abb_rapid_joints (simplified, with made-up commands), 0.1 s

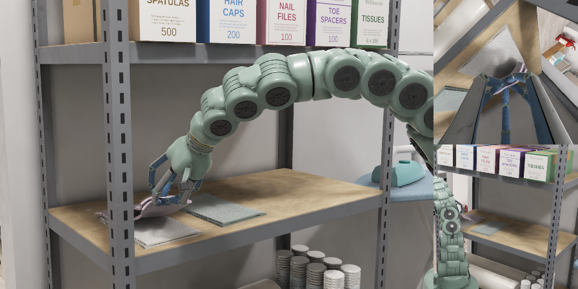R joints -46 12 -7 15 -27 19 68, 553 421 1030, 68 3 -73, 73 -3 68, 8, tips 0 0 190, 7 -2 192, 9 12 192, -9 12 192, -9 -3 191. Torso joints 19. Camera -379 970 1329, 79 -59 -16, -60 -80 0
MoveAbsJ [-45.8,12.4,-7.3,15.0,-26.7,19.4,68.0], v10, fine, tool0;
g_MoveTo 7.6;
Set_thumb [0.0,-0.2,190.5];
Set_index [6.9,-2.3,191.7];
Set_middle [9.0,12.3,191.6];
Set_ring [-8.5,11.7,192.0];
Set_little [-8.6,-2.8,191.2];
Set_torso [19.4];

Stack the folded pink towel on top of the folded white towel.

MoveAbsJ [-46.8,12.6,-6.6,15.2,-25.3,19.5,67.4], v150, fine, tool0;
g_MoveTo 52.3;
Set_thumb [0.0,30.0,172.4];
Set_index [-36.9,12.1,163.6];
Set_middle [-18.9,-26.1,165.4];
Set_ring [20.4,-28.2,164.5];
Set_little [33.6,11.0,164.4];
